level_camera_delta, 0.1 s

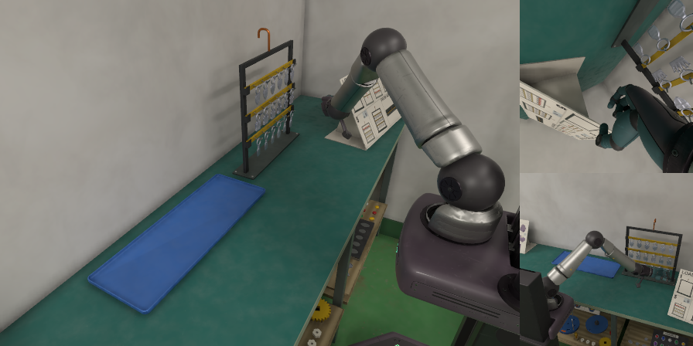R 311 532 1327, 64 3 77, -68 48 55, 20, tips 17 23 106, 17 71 108, 6 43 74, -10 40 66, -21 39 60. Base. Camera 1496, -1 54 84, 100 1 0

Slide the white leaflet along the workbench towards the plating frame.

R505500506500497496501t500499501i500500500m500500500r500500500l500500500 B500500500
